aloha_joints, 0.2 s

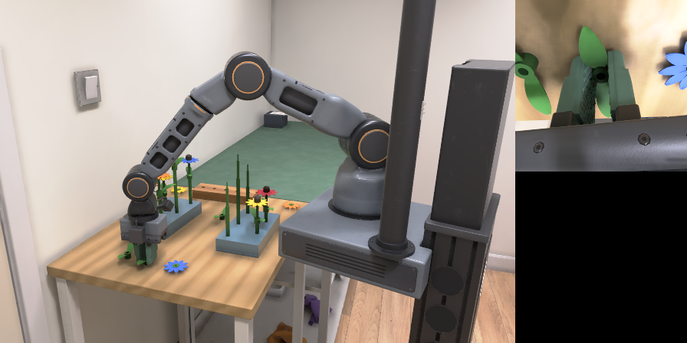R joints -37 55 85 0 39 106, 473 314 20, 0 0 -100, -93 -36 0, 15. Torso joints 534. Base. Camera -246 964 544, 50 -81 -31, -85 -53 1
[-0.649, 0.968, 1.490, 0.003, 0.687, 1.845, 0.16, 0.534, 0.000, 0.000, 0.000]

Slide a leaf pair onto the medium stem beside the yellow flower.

[-0.648, 0.960, 1.492, 0.003, 0.692, 1.844, 0.16, 0.534, 0.000, 0.000, 0.000]
